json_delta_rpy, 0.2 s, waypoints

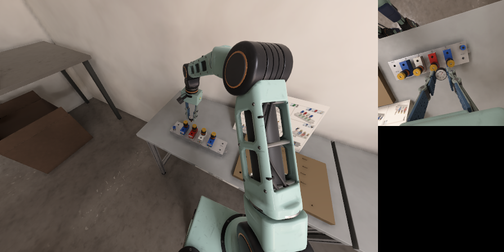R 484 366 148, -1 -1 -100, 9 100 -1, 31. Base. Head 24 50. Camera -10 166 694, 59 26 -77, 40 -92 0

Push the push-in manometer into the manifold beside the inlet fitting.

{"arm": {"position": {"x": 6.5, "y": 51.3, "z": -6.7}, "rotation": {"roll": 0.5, "pitch": -0.3, "yaw": 0.0}, "grip": 0.16}, "base": {"forward": 0.0, "left": -0.2, "turn_left": 0.0}}
